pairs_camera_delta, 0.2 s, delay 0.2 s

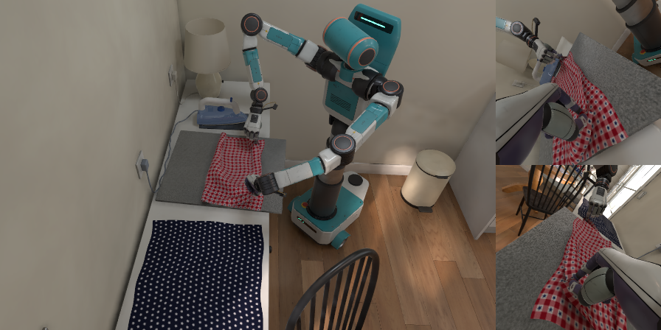R 37 -126 1872, -3 70 71, -24 69 -69, 0, tips 22 47 119, 21 61 122, 7 36 87, -9 31 82, -19 33 74. L 18 124 1626, -38 65 66, 0 71 -70, 0, tips 23 -49 118, 21 -63 123, 7 -36 87, -9 -31 79, -19 -32 72. Camera 1309, 2 -70 -71

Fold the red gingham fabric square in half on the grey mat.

R: position x=+29 y=+15 z=+14 rotation rx=+0.0 ry=-0.9 rz=-0.9 thumb thumb_x=+0 thumb_y=+4 thumb_z=-2 index index_x=+0 index_y=-2 index_z=+0 middle middle_x=+0 middle_y=+0 middle_z=+0 ring ring_x=+0 ring_y=+0 ring_z=-1 little little_x=+0 little_y=+0 little_z=+1 | L: position x=+26 y=+16 z=+13 rotation rx=+1.3 ry=+1.6 rz=+0.3 thumb thumb_x=+0 thumb_y=-5 thumb_z=-2 index index_x=+0 index_y=+4 index_z=-1 middle middle_x=+0 middle_y=+0 middle_z=+0 ring ring_x=+0 ring_y=+0 ring_z=-1 little little_x=+1 little_y=-1 little_z=+0
